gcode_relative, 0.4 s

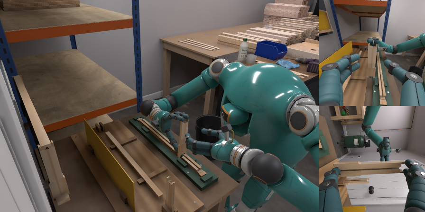R 432 67 181, -20 98 -1, 0 1 100, 126, tips 0 -81 142, 12 81 142, -12 81 143. L 415 138 230, 25 -95 -17, -97 -25 0, 55, tips 0 37 145, 12 -35 146, -12 -35 146. Base. Camera 753 637 676, -33 -80 -50, -93 38 0

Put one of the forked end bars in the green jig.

T1 G91 G1 X-0.1 Y0.0 Z-4.9 A0.3 B0.1 C-0.2 S126.1
T2 G91 G1 X4.6 Y-17.3 Z-4.1 A0.2 B0.1 C0.0 S55.2
